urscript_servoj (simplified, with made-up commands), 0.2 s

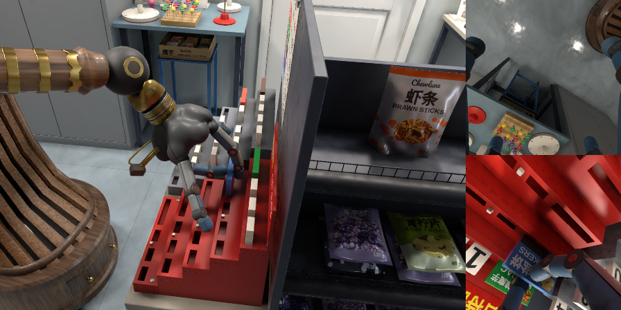R joints 44 83 -105 95 51 -49 -33, 870 -187 159, 59 14 -79, -19 98 3, 195, tips 0 -142 158, -11 1 159, 0 140 160, -31 0 184. L joints -9 100 80 117 -104 -94 -20, 426 613 404, 0 0 -100, 0 -100 0, 195, tips 0 110 179, 110 0 179, 0 -110 179, -110 0 179. Torso joints 381. Camera 1040 -727 665, -21 75 -62, 96 29 4
right: servoj([0.7723, 1.4480, -1.8317, 1.6605, 0.8865, -0.8611, -0.5748])
right: rq_move(0)
right: set_thumb([0.000, -0.142, 0.158])
right: set_index([-0.011, 0.001, 0.159])
right: set_middle([0.000, 0.140, 0.160])
right: set_ring([-0.031, 0.000, 0.184])
left: servoj([-0.1563, 1.7504, 1.3884, 2.0442, -1.8115, -1.6491, -0.3429])
left: rq_move(0)
left: set_thumb([0.000, 0.110, 0.179])
left: set_index([0.110, 0.000, 0.179])
left: set_middle([0.000, -0.110, 0.179])
left: set_ring([-0.110, 0.000, 0.179])
set_torso([0.381])

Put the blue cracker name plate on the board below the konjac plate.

right: servoj([0.7571, 1.4465, -1.8438, 1.6613, 0.8504, -0.8858, -0.5572])
right: set_index([-0.011, 0.000, 0.159])
right: set_middle([0.000, 0.140, 0.161])
right: set_ring([-0.027, -0.001, 0.183])
left: servoj([-0.1566, 1.7502, 1.3885, 2.0435, -1.8115, -1.6493, -0.3420])
